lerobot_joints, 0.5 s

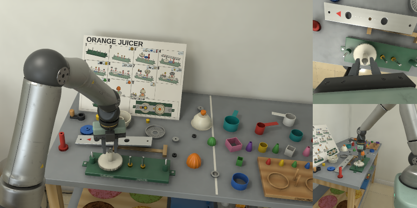R joints 21 21 1 118 0 41 -35, 451 -148 91, 0 0 -100, 26 -96 0, 29. Torso joints 532. Base. Camera -473 -351 990, 81 4 -59, 9 -99 5
{"j1.pos": 20.6, "j2.pos": 21.3, "j3.pos": 0.8, "j4.pos": 118.1, "j5.pos": -0.3, "j6.pos": 40.6, "j7.pos": -34.9, "grip.pos": 27, "t1.pos": 532.1, "forward.pos": 0.0, "left.pos": 0.0, "turn_left.pos": 0.0}

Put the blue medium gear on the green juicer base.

{"j1.pos": 19.7, "j2.pos": 18.2, "j3.pos": 1.1, "j4.pos": 115.1, "j5.pos": -0.3, "j6.pos": 46.6, "j7.pos": -33.7, "grip.pos": 27, "t1.pos": 532.1, "forward.pos": 0.0, "left.pos": 0.0, "turn_left.pos": 0.0}
